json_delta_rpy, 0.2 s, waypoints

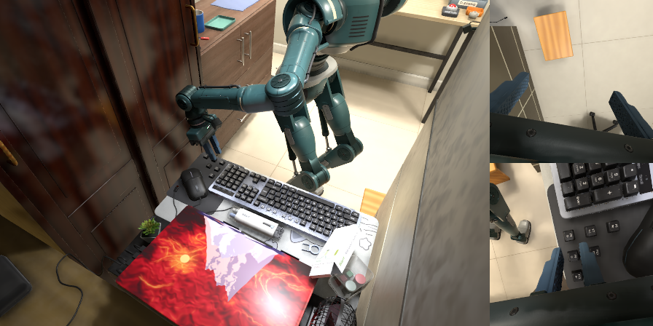R 14 -582 43, 32 12 -94, 35 -94 0, 23. L 432 279 189, 0 0 -100, 0 100 0, 110. Base. Camera 615 -993 753, -51 46 -72, 67 74 0

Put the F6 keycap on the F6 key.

{"right": {"position": {"x": -1.4, "y": -0.1, "z": -3.0}, "rotation": {"roll": -0.1, "pitch": 0.2, "yaw": 0.0}}, "left": {"position": {"x": 0.0, "y": 0.0, "z": 0.1}}}
